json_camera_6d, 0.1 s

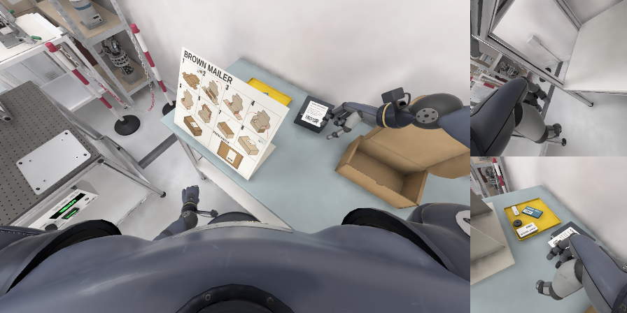R 299 -90 531, -51 49 71, -4 -84 55, 27, tips 15 18 125, 15 76 125, 6 43 74, -10 40 66, -21 39 59. L -204 199 840, -18 28 94, 4 96 -27, 27, tips 15 -17 125, 15 -75 125, 6 -43 75, -10 -41 66, -22 -39 60. Base. Head -2 64. Camera 1449, 0 -43 -90
{"right": {"position": [0.299, -0.090, 0.531], "rotation": [-0.859, -0.252, -0.445, -0.038, -0.837, 0.546], "gripper": 0.027, "thumb": [0.015, 0.018, 0.125], "index": [0.015, 0.076, 0.125], "middle": [0.006, 0.043, 0.074], "ring": [-0.010, 0.040, 0.066], "little": [-0.021, 0.039, 0.059]}, "left": {"position": [-0.204, 0.199, 0.840], "rotation": [0.983, 0.008, 0.182, 0.043, 0.961, -0.274], "gripper": 0.027, "thumb": [0.015, -0.017, 0.125], "index": [0.015, -0.075, 0.125], "middle": [0.006, -0.043, 0.075], "ring": [-0.010, -0.041, 0.066], "little": [-0.022, -0.039, 0.060]}, "base": [0.000, 0.000, 0.000], "head": [-0.042, 1.118]}

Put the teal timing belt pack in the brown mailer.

{"right": {"position": [0.299, -0.088, 0.529], "rotation": [-0.859, -0.250, -0.446, -0.038, -0.839, 0.543], "gripper": 0.027, "thumb": [0.015, 0.018, 0.125], "index": [0.015, 0.076, 0.125], "middle": [0.006, 0.043, 0.074], "ring": [-0.010, 0.040, 0.065], "little": [-0.021, 0.039, 0.060]}, "left": {"position": [-0.203, 0.201, 0.839], "rotation": [0.983, 0.008, 0.183, 0.043, 0.962, -0.271], "gripper": 0.027, "thumb": [0.014, -0.018, 0.124], "index": [0.015, -0.076, 0.125], "middle": [0.006, -0.043, 0.075], "ring": [-0.010, -0.041, 0.066], "little": [-0.022, -0.039, 0.060]}, "base": [0.020, 0.000, -0.026], "head": [-0.042, 1.118]}
